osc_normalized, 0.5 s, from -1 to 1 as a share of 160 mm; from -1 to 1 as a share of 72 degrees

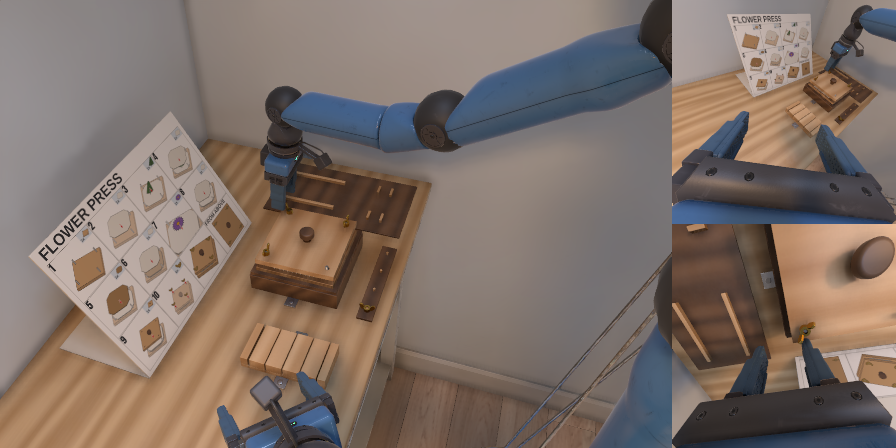R 680 -345 896, 8 0 -100, -1 100 0, 48. L 472 206 1072, 61 -61 -50, -71 -71 0, 94. Base. Camera 265 556 1757, 23 -68 -69, -95 -31 0

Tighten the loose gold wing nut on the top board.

[-0.074, 0.180, 0.000, 0.010, 0.017, -0.149, -0.02, 0.000, 0.000, 0.000, 0.000, 0.000, 0.000, -1.00, 0.000, 0.000, 0.000]
